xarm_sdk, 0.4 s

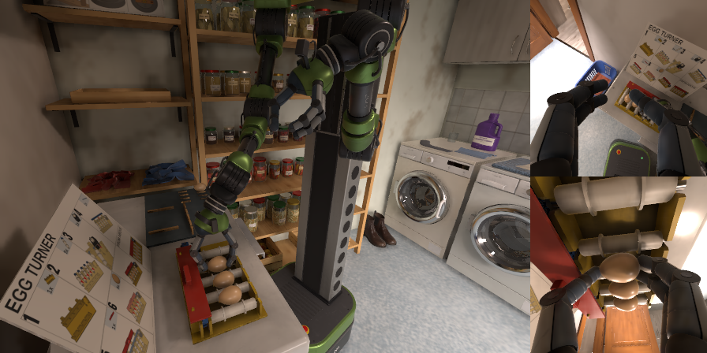R 597 132 909, 8 25 -97, -95 32 1, 48, tips 0 -33 145, 12 34 146, -12 30 147. L 531 302 1300, 69 12 -71, 18 -98 0, 29, tips 0 24 146, 12 -23 146, -12 -23 147. Base. Camera 879 626 1388, -63 -68 -37, -74 67 2
right.set_servo_cartesian([597.2, 132.2, 908.8, 179.6, 14.9, -108.8])
right.set_gripper_position(322)
right.move_thumb(0.0, -32.9, 144.8)
right.move_index(11.5, 33.9, 146.4)
right.move_middle(-11.5, 30.0, 146.8)
left.set_servo_cartesian([530.6, 301.5, 1299.5, 179.9, -44.6, 10.2])
left.set_gripper_position(198)
left.move_thumb(0.0, 23.7, 145.7)
left.move_index(11.5, -22.8, 146.5)
left.move_middle(-11.5, -22.9, 146.6)
base.move(0.0, 0.0, 0.0)

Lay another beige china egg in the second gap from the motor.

right.set_servo_cartesian([597.3, 132.7, 902.5, 180.0, 14.9, -108.8])
right.set_gripper_position(222)
right.move_thumb(0.0, -25.0, 143.5)
right.move_index(11.5, 27.2, 145.4)
right.move_middle(-11.5, 23.0, 145.2)
left.set_servo_cartesian([530.7, 301.6, 1299.5, 180.0, -44.6, 10.1])
left.set_gripper_position(199)
left.move_thumb(0.0, 23.4, 145.8)
left.move_index(11.5, -22.9, 146.4)
left.move_middle(-11.5, -22.4, 146.5)
base.move(-0.1, 0.1, 0.0)
